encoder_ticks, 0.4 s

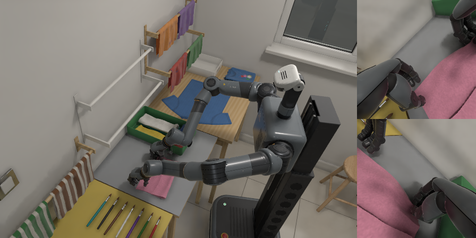R joints 77 35 -101 90 46 -60 101, 620 -23 18, -9 1 -100, 98 -16 -9, 0, tips 17 42 122, 25 58 124, 6 59 124, -13 54 121. L joints 90 49 -120 84 81 -20 41, 677 161 38, -10 4 -99, -89 43 11, 33, tips 17 -22 124, 26 -72 125, 6 -72 125, -15 -72 121. Torso joints 616. Base. Camera 465 1039 1346, 4 -73 -68, -99 -12 7
2928,2451,900,3076,2567,1365,3201,0,17,42,122,25,58,124,6,59,124,-13,54,121,3075,2601,686,3007,2970,1821,2511,33,17,-22,124,26,-72,125,6,-72,125,-15,-72,121,616,0,0,2048

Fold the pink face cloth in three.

2927,2451,900,3077,2566,1365,3202,0,21,69,108,24,41,117,6,49,120,-14,54,121,3072,2599,686,3005,2969,1821,2512,37,17,-20,124,26,-73,125,6,-73,125,-15,-73,121,616,0,0,2048
